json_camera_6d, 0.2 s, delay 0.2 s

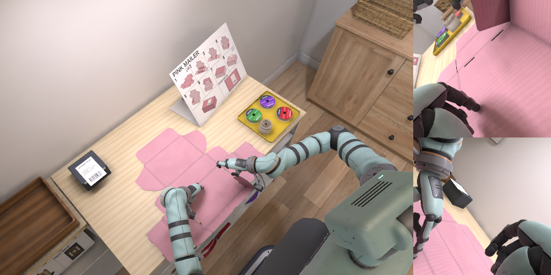R 74 130 1132, -38 38 84, -87 -46 -19, 32, tips 13 9 94, 13 69 92, 5 37 62. L -44 243 1177, 2 54 84, -56 71 -43, 61, tips 13 12 102, 13 -88 104, 6 -36 63. Base. Camera 1131, -2 -54 -84
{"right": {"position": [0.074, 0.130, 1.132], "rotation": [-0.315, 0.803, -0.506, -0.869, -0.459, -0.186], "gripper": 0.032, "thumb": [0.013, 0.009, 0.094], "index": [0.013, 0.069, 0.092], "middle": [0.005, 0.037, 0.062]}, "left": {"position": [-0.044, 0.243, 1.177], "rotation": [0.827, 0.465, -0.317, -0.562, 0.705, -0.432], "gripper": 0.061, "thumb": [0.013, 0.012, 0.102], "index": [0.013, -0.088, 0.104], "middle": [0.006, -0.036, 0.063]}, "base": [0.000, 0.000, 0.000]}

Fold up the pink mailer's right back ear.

{"right": {"position": [0.072, 0.081, 1.175], "rotation": [-0.058, 0.843, -0.535, -0.947, -0.217, -0.239], "gripper": 0.029, "thumb": [0.013, 0.009, 0.092], "index": [0.013, 0.067, 0.091], "middle": [0.005, 0.037, 0.062]}, "left": {"position": [-0.045, 0.250, 1.185], "rotation": [0.827, 0.462, -0.320, -0.561, 0.701, -0.439], "gripper": 0.047, "thumb": [0.013, 0.005, 0.103], "index": [0.015, -0.074, 0.107], "middle": [0.006, -0.036, 0.063]}, "base": [0.000, 0.000, 0.000]}
